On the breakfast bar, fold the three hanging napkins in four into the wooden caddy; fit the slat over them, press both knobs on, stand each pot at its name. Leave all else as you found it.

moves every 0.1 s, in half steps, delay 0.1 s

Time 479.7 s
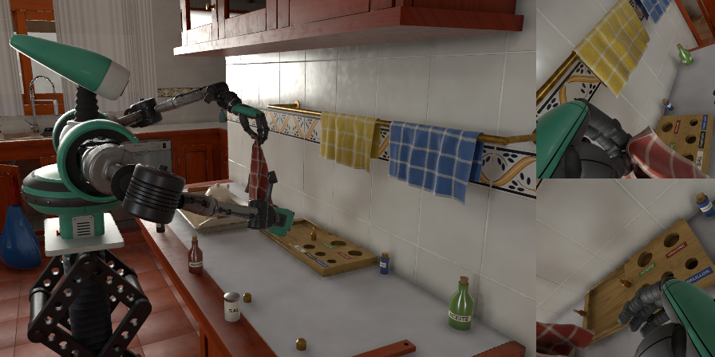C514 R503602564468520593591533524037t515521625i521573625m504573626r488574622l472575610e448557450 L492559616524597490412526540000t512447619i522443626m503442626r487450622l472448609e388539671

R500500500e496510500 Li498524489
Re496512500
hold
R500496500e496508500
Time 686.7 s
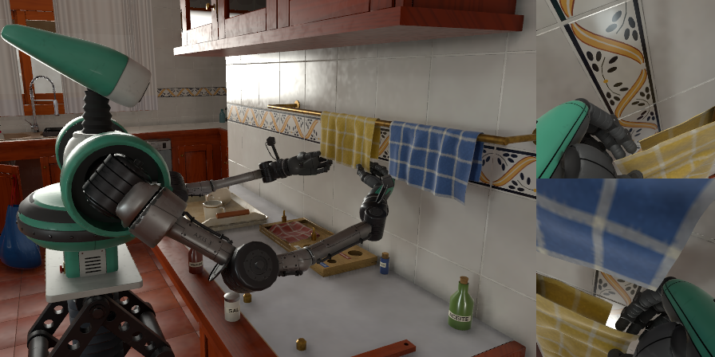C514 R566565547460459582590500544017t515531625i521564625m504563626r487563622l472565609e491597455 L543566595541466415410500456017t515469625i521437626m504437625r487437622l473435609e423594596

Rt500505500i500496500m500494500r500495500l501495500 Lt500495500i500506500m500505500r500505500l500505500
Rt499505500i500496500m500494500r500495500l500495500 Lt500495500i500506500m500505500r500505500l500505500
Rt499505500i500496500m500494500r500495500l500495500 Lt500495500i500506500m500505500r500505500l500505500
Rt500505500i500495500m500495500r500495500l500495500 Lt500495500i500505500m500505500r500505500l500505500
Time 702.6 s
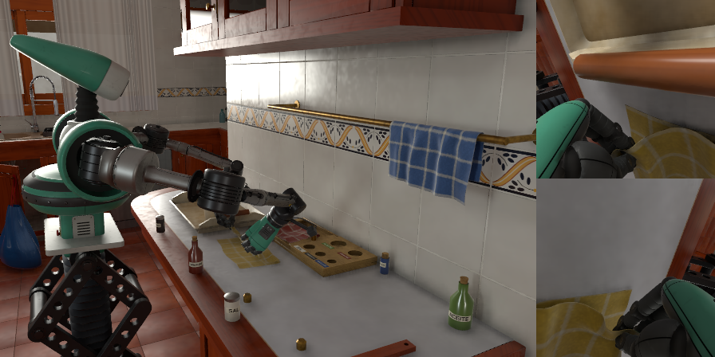C514 R488636579463555575445552435000t514548623i521555627m503547626r487547622l472549609e474569495 L467637631536555425585448503000t516451622i523446627m505450624r487453622l473451609e394564669

R471512496499498503500 L483512500499502503500
R468512495497498503500 L481514501500502504500
R468512495497498503500 L480514499500502504500
R470512494 L482514498
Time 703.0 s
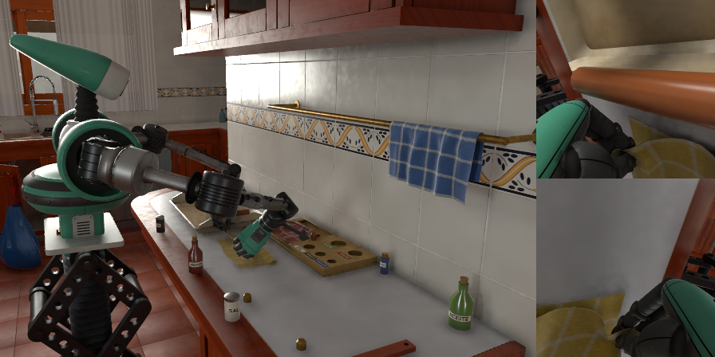C514 R482639578461556574445550433000t514548623i521555627m503547626r487547622l472549609e473569493 L463640631534555424586450502000t516451622i523446627m505450624r487453622l473451609e393564670

R470514494499498503500 L482512498500500504500
R477510496 L485508499
R486506497 L489506500
R493502498498500501500
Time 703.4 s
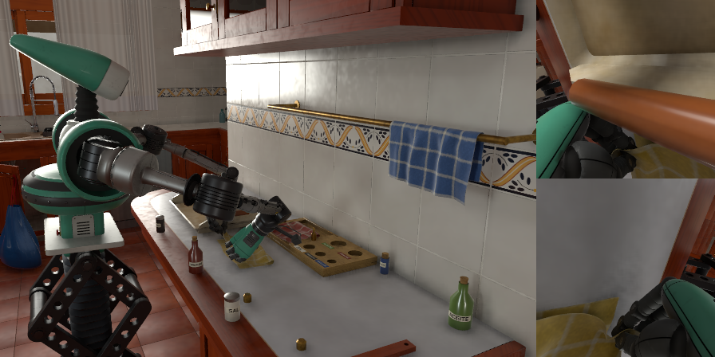C514 R476641577460556573445549432000t514548623i521555627m503547626r487547622l472549609e473571491 L460642631533556424587452502000t516451622i523446627m505450624r487453622l473451609e391565670

hold
hold
hold
Rt505530483i498478490m502491494r500501500l500501500 Lt504474484i496523489m500507496r500499500l500499500
R500498500t503514493i499488495m501498497r500505500l500505500 Lt502488494i497512495m500502499r500495500l499495500
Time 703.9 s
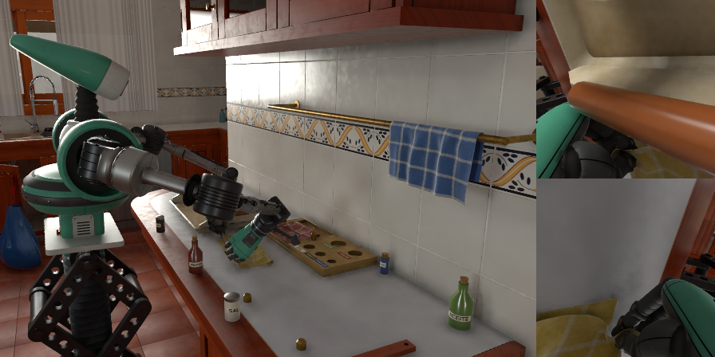C514 R476642577460556572445549432000t514548623i521555627m503547626r487547622l472549609e472571491 L459642631533556424587452502000t516451622i523446627m505450624r487453622l473451609e391565670

Rt501495500i499499498m501507499r500508500l500508500 L500498500t500506501i499500499m499495501r500490501l499492500
Rt500488501i499502499m500510500r500508500l500509500 Lt500513503i499495500m499493502r500490500l500491500
Rt500486502i499502499m500510501r500507500 Lt500514503i499499498m499492502
Rt500487502i499501499m500507500 Lt499512502i498499498m499495501l500496500
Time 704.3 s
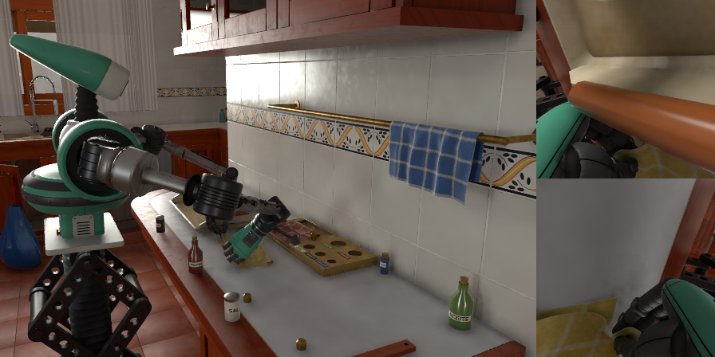C514 R476641577460556572445548432000t515542623i521557626m504555625r487555622l472558609e473571491 L459642631533556424588452502000t515459624i522443626m505444625r487443622l472443609e391565670

Rt500495501i500501500m500502500 Lt500504500i499500499m499499500l500498500
Rt501500500m500499499l500501500 Lt500499500
Rt500499500i500503500m500501500r500503500l500504500 Lt500501500i501497501m500498500r500497500l500496500
R500498500i500503500 L499498498l500497500
Rm500502500 Li500498500
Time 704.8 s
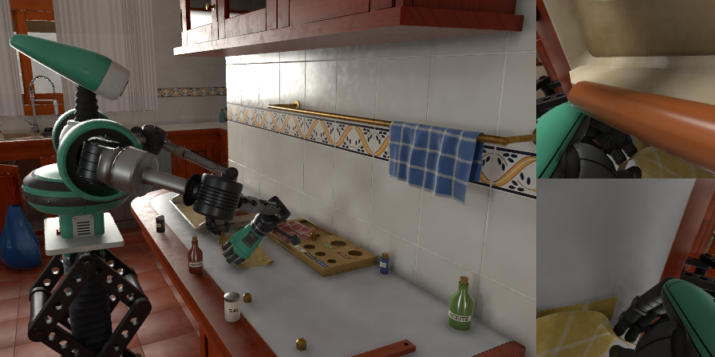C514 R476641577460556572445548432009t515534625i521558625m504559625r487559622l472561609e473571491 L459642631533556424588452502009t515465625i521442625m503442626r487441622l473439609e391565670

hold
Rt500497500i500503500m500504500r500503500l500503500 Lt500503500i500497500m500497500r500497500l500497500
R500498500i500503500 L500498500
Li500497500l500497500
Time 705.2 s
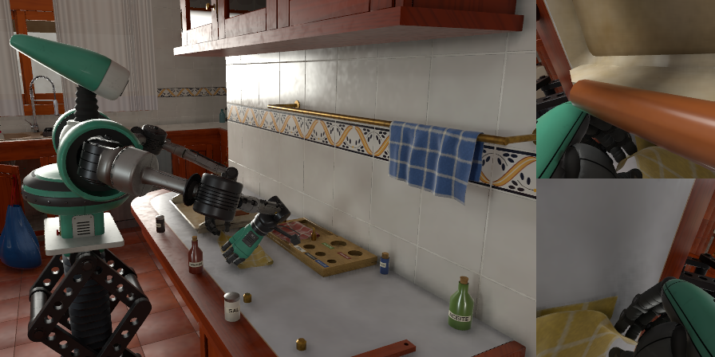C514 R476641577460556572445548432015t515531625i521562625m504562625r487562622l472565609e473570491 L459642630533556424588452502015t515468625i521438625m504438626r487438622l473436609e391565670

hold
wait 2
Rt500497500i500503500m500503500r500504500l500503500 Lt500503500i500497500m500496499r500496500l500497500
L500498500
R500498500
